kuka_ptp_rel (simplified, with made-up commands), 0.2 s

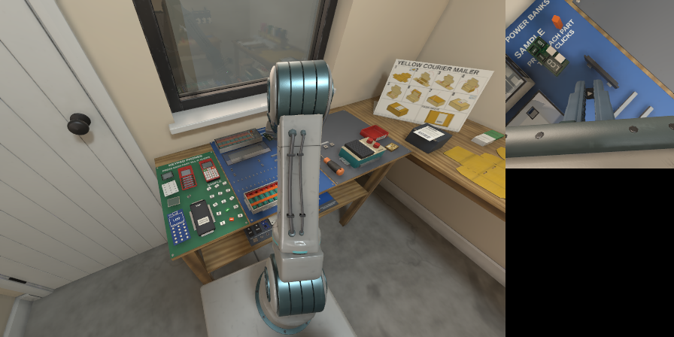R joints 16 27 -7 104 -17 19 30, 610 -257 53, 41 -33 -85, -61 -79 1, 10. Torso joints 357. Base. Camera -2 121 586, 64 -25 -72, -37 -93 0

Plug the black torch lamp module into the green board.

PTP_REL {A1 14.61, A2 5.70, A3 17.90, A4 -8.24, A5 3.23, A6 3.15, A7 -22.05}
GRIP(0.0)
